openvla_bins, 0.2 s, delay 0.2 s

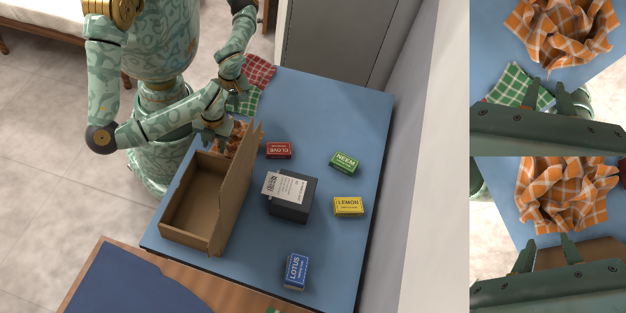R -63 -33 1237, -1 57 82, 94 29 -18, 44. L -16 -158 1318, -1 57 82, -97 19 -14, 28. Base. Camera 1063, 0 -56 -83

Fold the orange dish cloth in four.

127 131 132 128 128 128 103 128 131 133 128 128 128 65 128 128 128
